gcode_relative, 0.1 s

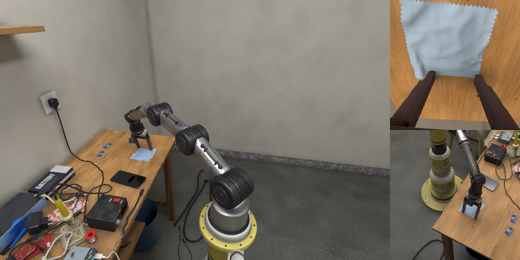R 491 -456 775, -1 -30 -95, 100 -5 0, 66. Camera 18 412 1432, 18 -85 -50, -98 -20 0

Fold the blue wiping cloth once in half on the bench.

G91 G1 X-1.4 Y0.0 Z0.0 A0.0 B0.0 C0.0 S66.4
